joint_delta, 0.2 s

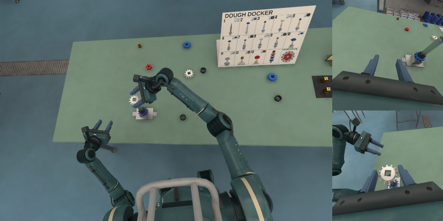R joints 69 2 -44 60 -95 77 -47, 568 110 232, -1 79 -61, 100 1 0, 57. L joints 13 10 19 116 37 -82 151, 529 302 130, 79 -29 -54, -35 -94 -2, 48. Torso joints 396. Base. Camera 184 -68 1074, 33 5 -94, -23 -97 -13

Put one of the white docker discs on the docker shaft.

R495497497497498493496490 B500500500
